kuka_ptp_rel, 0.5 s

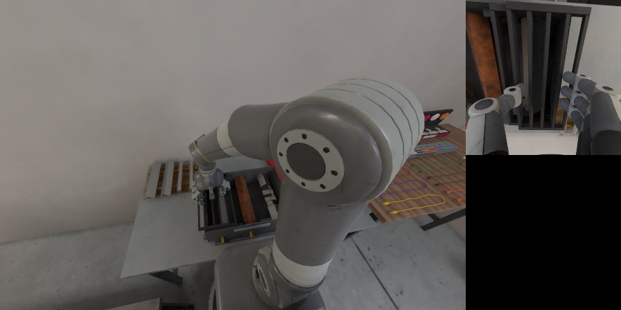R joints -8 4 20 131 -14 52 -76, 391 173 163, 0 2 -100, 1 100 2, 64, tips 0 -43 175, 30 45 178, 0 45 178, -30 45 178. Torso joints 743. Base. Camera 20 143 789, 68 -12 -72, -18 -98 0

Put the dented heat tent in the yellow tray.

PTP_REL {A1 5.65, A2 -6.42, A3 -5.73, A4 2.27, A5 -1.70, A6 5.75, A7 -13.12}
GRIP(69.7)
SET_thumb({thumb_x 0.0, thumb_y -5.0, thumb_z 1.1})
SET_index({index_x 0.0, index_y 1.6, index_z 0.2})
SET_middle({middle_x 0.0, middle_y 1.5, middle_z 0.3})
SET_ring({ring_x 0.0, ring_y 1.5, ring_z 0.3})
